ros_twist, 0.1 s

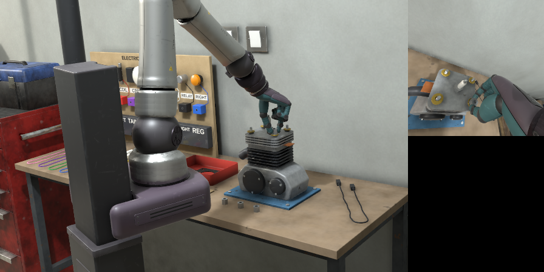R 492 104 1018, -1 1 -100, 100 -9 -1, 4, tips 14 33 124, 16 60 125, 7 45 63, -10 42 57, -22 42 51. Base. Camera -523 -1169 1451, 50 82 -26, 84 -54 -7

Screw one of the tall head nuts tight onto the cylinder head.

twist: {linear: {x: 0.002, y: 0.000, z: 0.005}, angular: {x: 0.02, y: -0.02, z: -1.54}}
gripper: {position: 0.000}
thumb: {thumb_x: 0.000, thumb_y: 0.000, thumb_z: 0.000}
index: {index_x: 0.000, index_y: 0.000, index_z: 0.000}
middle: {middle_x: 0.000, middle_y: 0.000, middle_z: 0.000}
ring: {ring_x: 0.000, ring_y: 0.000, ring_z: 0.000}
little: {little_x: 0.000, little_y: 0.000, little_z: 0.000}
cmd_vel: {linear: {x: 0.000, y: 0.000}, angular: {z: 0.00}}
